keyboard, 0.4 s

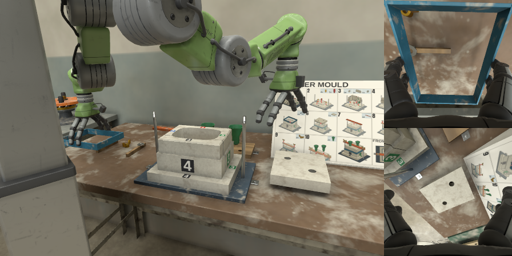R 274 199 707, 0 100 0, 77 0 64, 126, tips 18 -101 127, 18 102 129, -18 102 129, -18 -101 129. L -428 306 927, 0 100 -1, -36 -1 -93, 126, tips 18 85 140, 18 -87 138, -18 -87 138, -18 85 139. Base. Camera 371, -1 29 96, 100 4 0

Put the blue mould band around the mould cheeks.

R> a1 w1 L> d45 r7 w91 thumb 0 -9 1 index 0 14 -1 middle 0 14 -1 ring 0 -13 -1
